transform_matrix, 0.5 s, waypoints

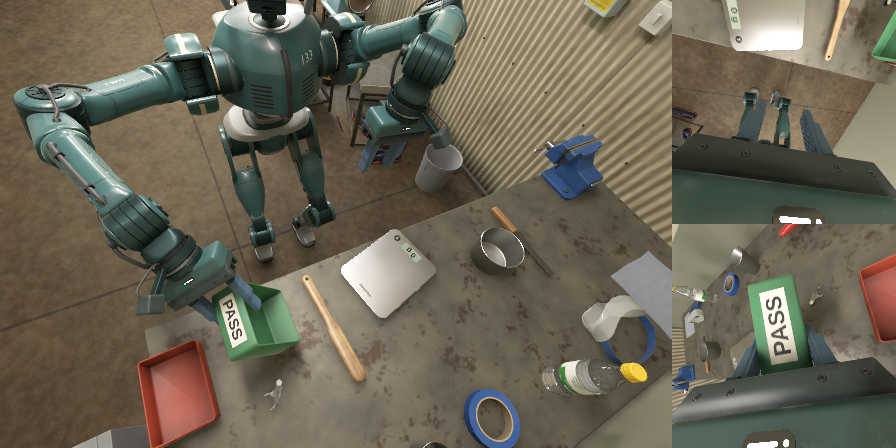R 643 -279 229, 58 37 -73, 0 -89 -45, 54. L 491 57 308, 0 -16 -99, 0 -99 16, 48. Camera 810 -242 765, -41 30 -86, 43 90 11
right matrix: 0.813 -0.004 0.582 0.643 -0.267 -0.891 0.368 -0.279 0.517 -0.455 -0.725 0.229; gripper: 0.054
left matrix: 1.000 0.000 -0.005 0.491 0.000 -0.988 -0.157 0.057 -0.005 0.157 -0.988 0.308; gripper: 0.048

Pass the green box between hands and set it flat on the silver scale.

right matrix: 0.814 -0.006 0.581 0.623 -0.434 -0.671 0.601 -0.170 0.386 -0.742 -0.548 0.224; gripper: 0.044
left matrix: 1.000 -0.003 -0.004 0.592 -0.004 -0.930 -0.367 0.061 -0.003 0.367 -0.930 0.265; gripper: 0.045
